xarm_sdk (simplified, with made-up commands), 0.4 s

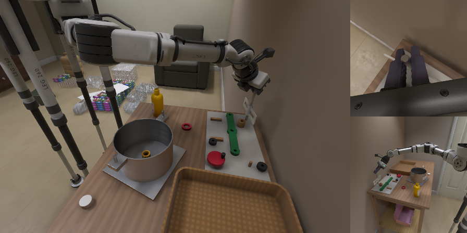R 888 229 171, 32 63 -71, 89 -45 0, 9. Base. Camera 901 -421 463, -40 70 -59, 87 50 0
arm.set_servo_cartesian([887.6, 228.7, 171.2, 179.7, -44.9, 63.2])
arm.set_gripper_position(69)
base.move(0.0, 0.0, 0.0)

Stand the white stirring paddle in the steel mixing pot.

arm.set_servo_cartesian([856.7, 185.5, 217.4, 179.8, -45.0, 63.2])
arm.set_gripper_position(0)
